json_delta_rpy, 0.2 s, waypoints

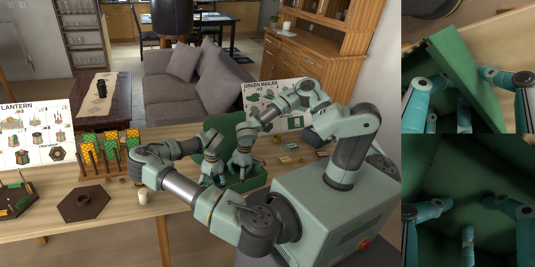R 438 -35 816, 1 0 -100, 2 100 0, 48, tips 0 -32 145, 27 15 145, -29 16 145. L 429 108 830, 0 -7 -100, 3 100 -7, 19, tips 0 23 144, 7 -13 141, -7 -13 141. Base. Camera -227 502 1605, 74 -37 -56, -44 -90 1

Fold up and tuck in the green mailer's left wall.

{"right": {"position": {"x": -0.8, "y": -3.1, "z": -9.9}, "rotation": {"roll": 0.6, "pitch": 0.2, "yaw": 0.0}, "grip": 0.40, "thumb": {"thumb_x": 0.0, "thumb_y": -4.4, "thumb_z": 1.7}, "index": {"index_x": 3.5, "index_y": 2.4, "index_z": 1.8}, "middle": {"middle_x": -2.7, "middle_y": 1.8, "middle_z": 1.1}}, "left": {"position": {"x": 0.3, "y": 7.6, "z": -7.1}, "rotation": {"roll": -0.2, "pitch": 0.3, "yaw": 0.1}, "grip": 0.02, "thumb": {"thumb_x": 0.0, "thumb_y": -13.0, "thumb_z": -5.2}, "index": {"index_x": -8.9, "index_y": 14.7, "index_z": -7.1}, "middle": {"middle_x": 9.0, "middle_y": 14.6, "middle_z": -6.1}}, "base": {"forward": 0.0, "left": 0.1, "turn_left": 0.0}}
